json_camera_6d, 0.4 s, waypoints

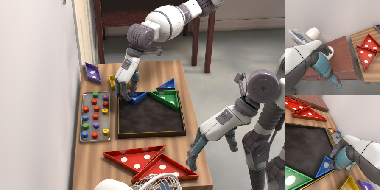R -57 -1 1790, 5 76 65, -66 51 -54, 10, tips 21 43 152, 30 73 154, 6 73 154. L 202 170 1231, 1 79 61, 91 -26 31, 119, tips 21 13 152, 30 -130 154, 6 -130 154. Base. Camera 1132, -1 -79 -61
{"right": {"position": [-0.057, -0.001, 1.790], "rotation": [0.746, 0.400, -0.533, -0.664, 0.512, -0.544], "gripper": 0.010, "thumb": [0.021, 0.043, 0.152], "index": [0.030, 0.073, 0.154], "middle": [0.006, 0.073, 0.154]}, "left": {"position": [0.202, 0.170, 1.231], "rotation": [-0.404, -0.550, 0.731, 0.915, -0.256, 0.313], "gripper": 0.119, "thumb": [0.021, 0.013, 0.152], "index": [0.030, -0.130, 0.154], "middle": [0.006, -0.130, 0.154]}, "base": [0.000, 0.000, 0.000]}

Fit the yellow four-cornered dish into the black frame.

{"right": {"position": [-0.065, -0.037, 1.786], "rotation": [0.827, 0.345, -0.443, -0.560, 0.568, -0.603], "gripper": 0.015, "thumb": [0.021, 0.041, 0.153], "index": [0.030, 0.075, 0.154], "middle": [0.006, 0.076, 0.154]}, "left": {"position": [0.202, 0.170, 1.231], "rotation": [-0.404, -0.550, 0.731, 0.915, -0.256, 0.313], "gripper": 0.119, "thumb": [0.021, 0.013, 0.152], "index": [0.030, -0.130, 0.154], "middle": [0.006, -0.130, 0.154]}, "base": [0.000, 0.000, 0.000]}
